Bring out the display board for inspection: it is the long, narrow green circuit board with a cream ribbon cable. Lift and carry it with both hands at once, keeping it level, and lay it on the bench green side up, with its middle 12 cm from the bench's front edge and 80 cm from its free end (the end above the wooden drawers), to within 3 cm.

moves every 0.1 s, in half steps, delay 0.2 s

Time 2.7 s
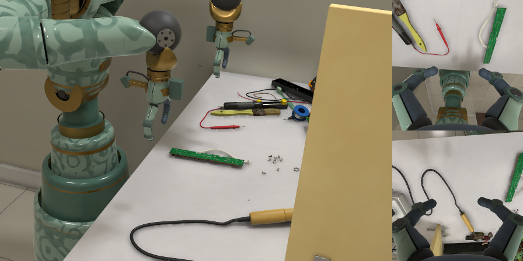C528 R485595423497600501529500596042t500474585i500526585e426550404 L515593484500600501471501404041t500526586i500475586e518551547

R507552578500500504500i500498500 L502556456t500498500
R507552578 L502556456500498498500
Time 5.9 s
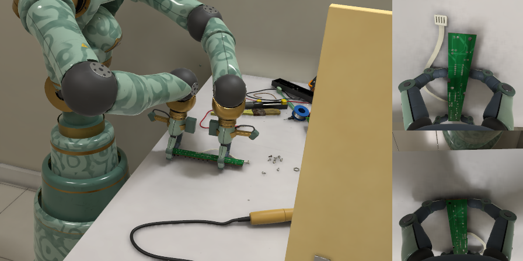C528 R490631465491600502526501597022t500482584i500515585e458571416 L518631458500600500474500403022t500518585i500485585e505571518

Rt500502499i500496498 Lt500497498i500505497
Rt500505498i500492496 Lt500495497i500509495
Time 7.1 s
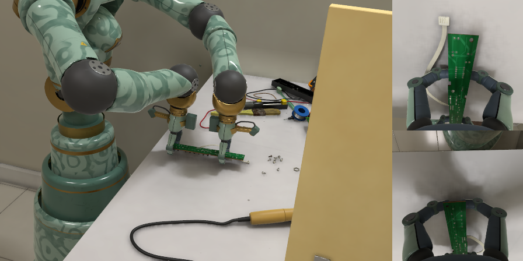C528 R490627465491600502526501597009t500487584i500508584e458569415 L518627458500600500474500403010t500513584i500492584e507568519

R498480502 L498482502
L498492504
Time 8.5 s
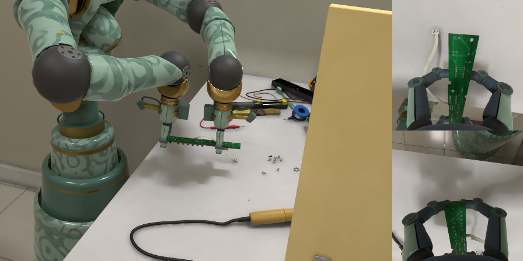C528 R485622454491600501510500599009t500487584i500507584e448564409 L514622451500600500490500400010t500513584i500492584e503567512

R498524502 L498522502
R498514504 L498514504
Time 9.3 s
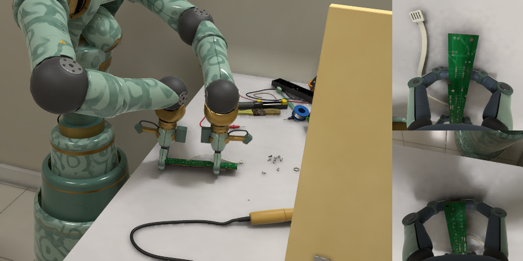C528 R485631453491600501509500600009t500487584i500507584e448567410 L514631451500600500491500400010t500513584i500492584e500571510

Rt500502499i500497499 Lt500498499i500503499
Rt500499499i500501500 Lt500501499i500499501
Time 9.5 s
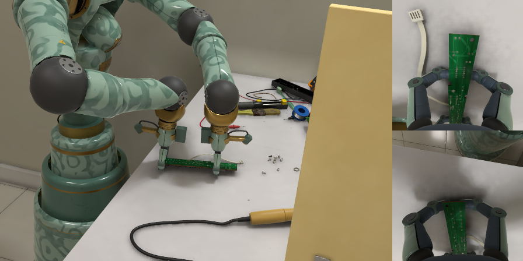C528 R485631453491600501509500600009t500487585i500507584e448567410 L514631451500600500491500400010t500513585i500492583e500571510

Rt500497499i500503500 Lt500503499i500497500
Rt500495499i500505500 Lt500505500i500495500
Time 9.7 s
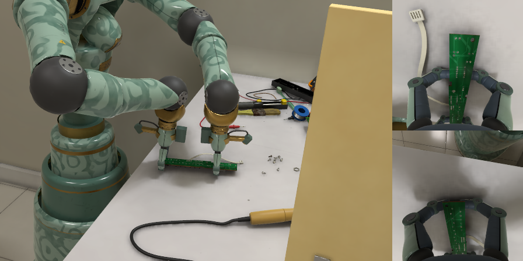C528 R485631453491600501509500600010t500486585i500508584e448567410 L514631451500600500491500400011t500514585i500492584e500571510

Rt500490500i500513500 Lt500510500i500487500
Rt500492501i500511500 Lt500505500i500490500
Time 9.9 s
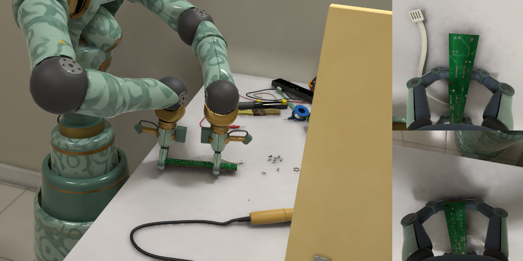C528 R485631453491600501509500600014t500484584i500509584e448567410 L514631451500600500491500400015t500516584i500490584e500571510

Rt500496501i500507500 Li500493500
Rt500502500 Lt500499500i500498500
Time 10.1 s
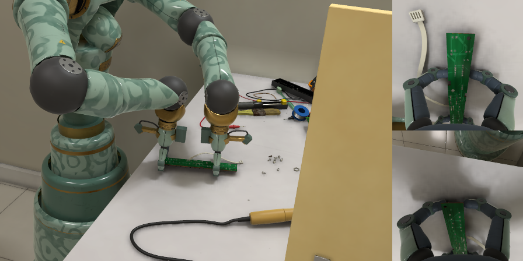C528 R485631453491600501509500600026t500479584i500516584e448567410 L514631451500600500491500400027t500522584i500483585e500571510

hold
Rt500498500i500505501 L498496504t500504500i500496500
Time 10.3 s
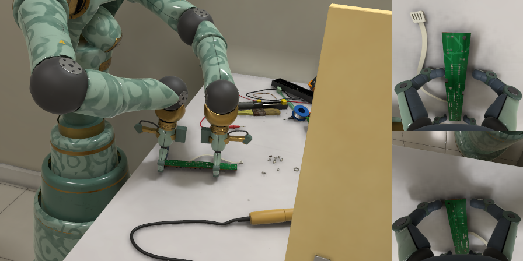C528 R485631453491600501509500600033t500476585i500520584e448567410 L514631451500600500491500400031t500522584i500480584e500571510

R498492502t500496500 L498490504i500495500
R498484502t500495500i500505500 L500482502t500504500i500495500
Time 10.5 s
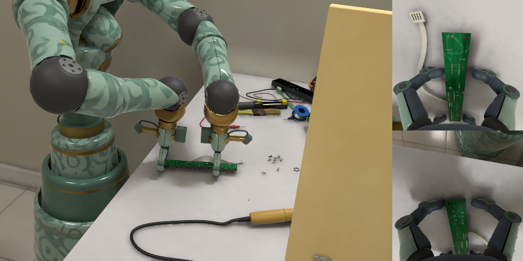C528 R485631453491600501509500600031t500478584i500520584e448567410 L514631451500600500491500400031t500522584i500479584e500571510

R496468502t500494500i500506501 L502468502t500505500i500494501
R492452504t500497500i500504500 L506452502i500496501
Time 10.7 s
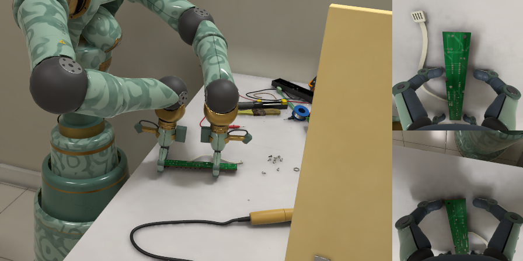C528 R485630453491600501509500600038t500475585i500524585e448567410 L514630451500600500491500400038t500525584i500476584e500570510

R482438504t500495502i500505502e490468490 L514438502t500505503i500495503
R474430504i500504502 L520430500
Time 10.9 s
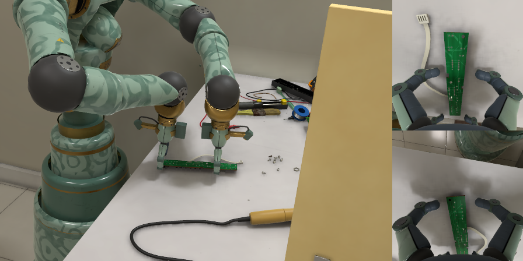C528 R484626453491600501509500600044t500472585i500527585e447565409 L514626451500600500491500400044t500528584i500473585e502568511

R470434506 L526434500t500502502
R470446506 L528444500
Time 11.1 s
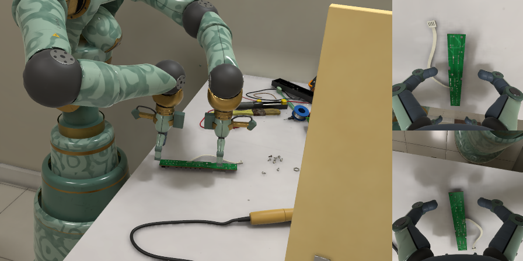C528 R482619454491600501509500600049t500469586i500529586e445561407 L516619450500600500491500400050t500531586i500470587e503564511

R480468504 L518466502
hold
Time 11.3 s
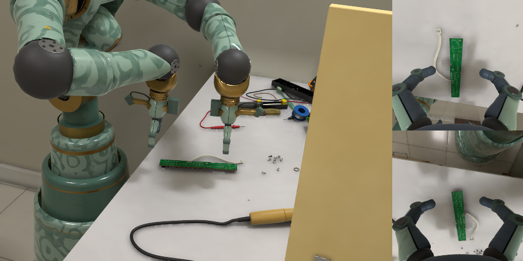C528 R479613454491600501509500600052t500468586i500531587e442558406 L520613450500600500491500400052t500532587i500469588e504560511

hold
hold
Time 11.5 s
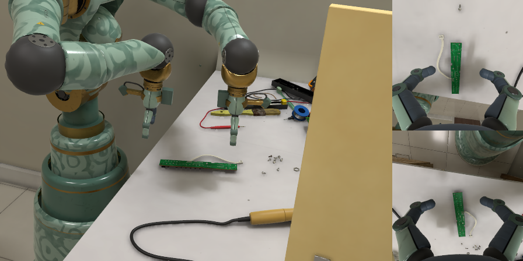C528 R477610454491600501509500600053t500468587i500531588e442558406 L521610450500600500491500400052t500532587i500469588e504559511

hold
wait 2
L496500504
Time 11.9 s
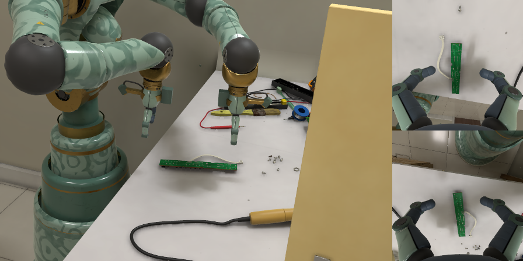C528 R478610454491600501509500600053t500468587i500531588e442558406 L521610450500600500491500400052t500532587i500469588e504559511

hold
hold
hold
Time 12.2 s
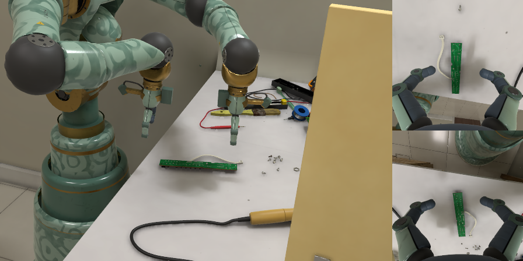C528 R478610454491600501509500600053t500468587i500531588e442558406 L521610450500600500491500400052t500532587i500469588e504560511

R498498502
hold
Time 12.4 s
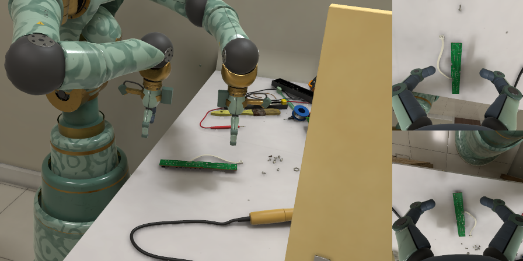C528 R478610454491600501509500600053t500468587i500531588e442558406 L521610450500600500491500400052t500532587i500469588e504560511

hold
hold
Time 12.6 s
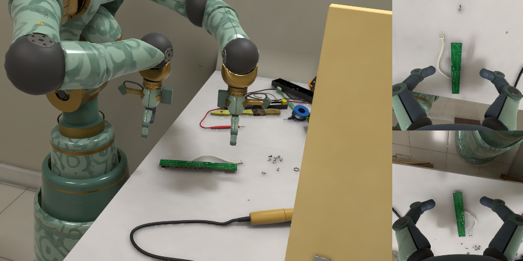C528 R477610454491600501509500600053t500468587i500531588e442558406 L521610450500600500491500400052t500532587i500469588e504560511

hold
hold
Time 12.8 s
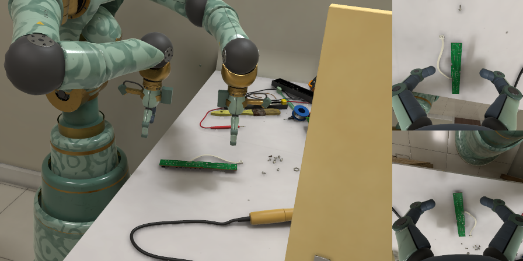C528 R477610454491600501509500600053t500468587i500531588e442558406 L521610450500600500491500400052t500532587i500469588e504560511

done
